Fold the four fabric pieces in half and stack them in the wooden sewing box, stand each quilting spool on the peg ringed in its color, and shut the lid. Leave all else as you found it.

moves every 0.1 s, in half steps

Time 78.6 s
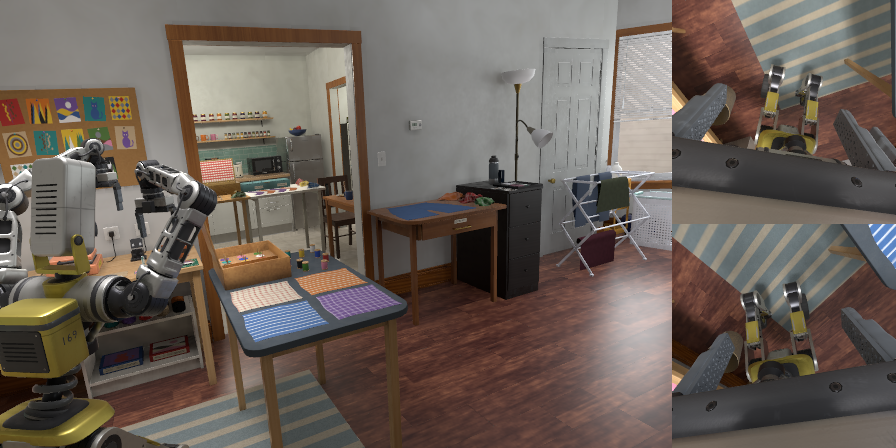C512 R349568575500600500599500483110e401533529 L293547600500600500599500483110e249527554

hold
B500500499
B500500496
B500500491
B500500486
B500500482
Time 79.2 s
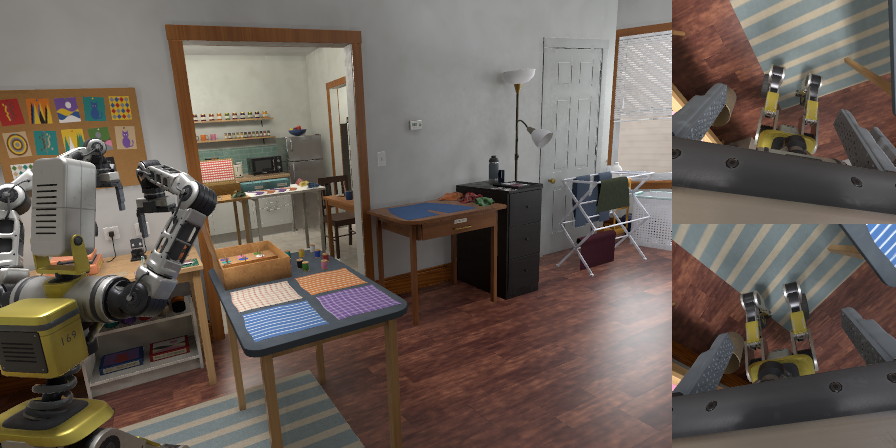C512 R351568574500600500598500481110e402533527 L295547600500600500598500481110e251527555

B500500478
B500500474
B500500470
L502500500 B500500466
B500500462
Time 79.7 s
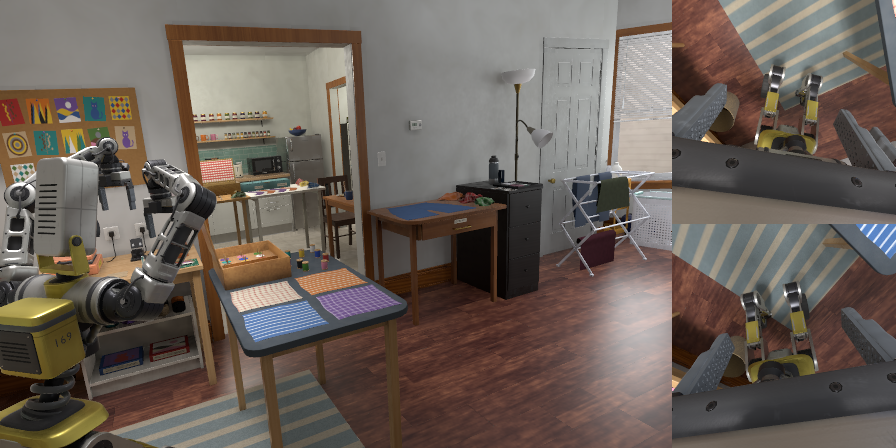C512 R359568569500600500596500470110e404533517 L307547601500600500596500470110e257527561

B500500458
B500500454
R502500498 B500500450
B500500447
B500500444
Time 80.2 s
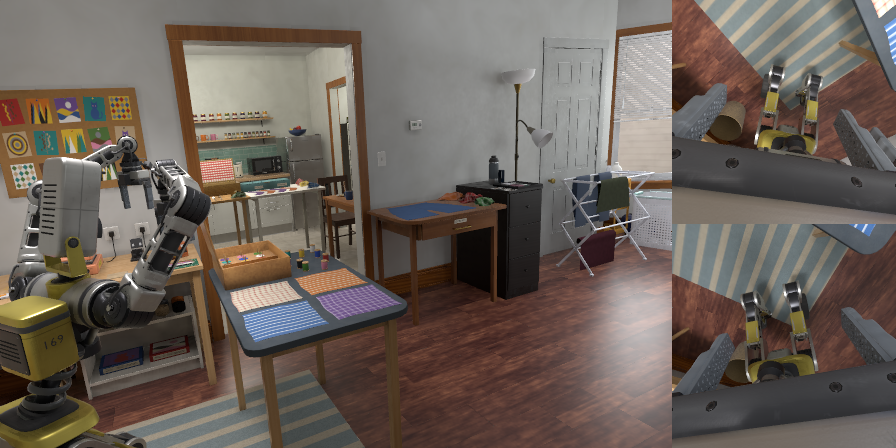C512 R371568558500600500588500453110e406533499 L325547600500600500589500453110e269527570

B500500441
B500500437
B500500434
B500500432
B500500430
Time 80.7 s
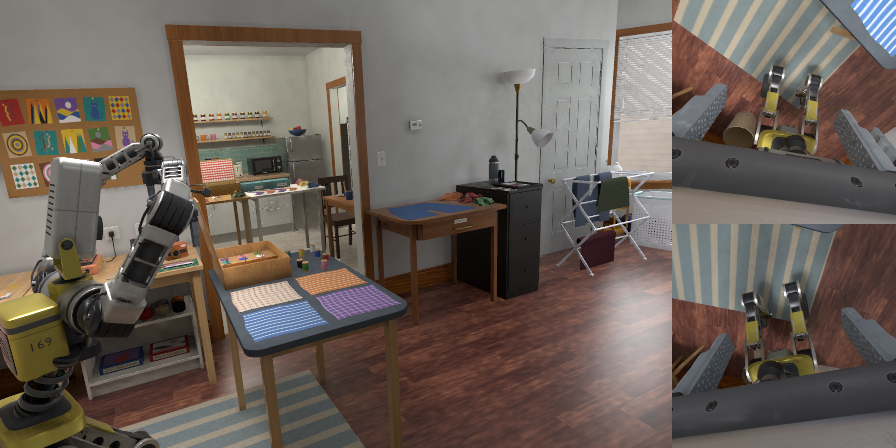C512 R383568541500600500574500433110e403533475 L349547592500600500574500433110e288527577

B500500427
B500500424
B500500423
B500500421
B500500420
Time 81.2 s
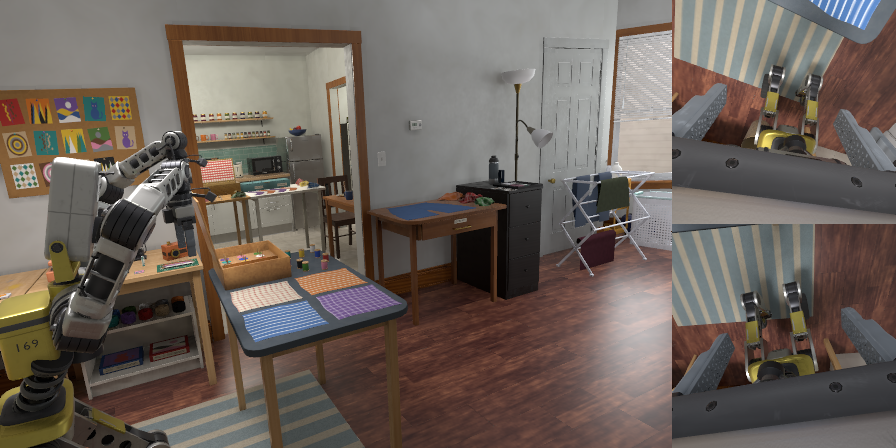C512 R392568520500600500554500416110e391533448 L372547579500600500554500416110e311527580

L502500498 B500500418
B500500417
B500500416
B500500416
B500500415
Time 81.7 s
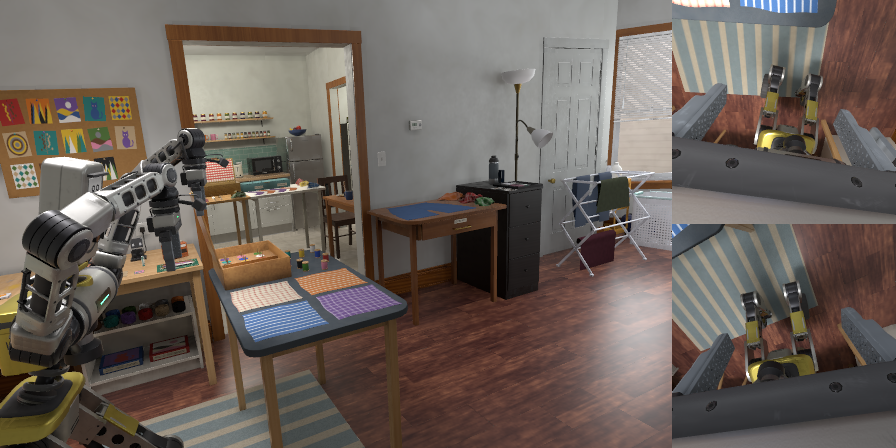C512 R394568490500600500522500402110e370533425 L396547551500600500522500402110e337527575

B500500415
B500500415
B500500416
B500500416
B500500416
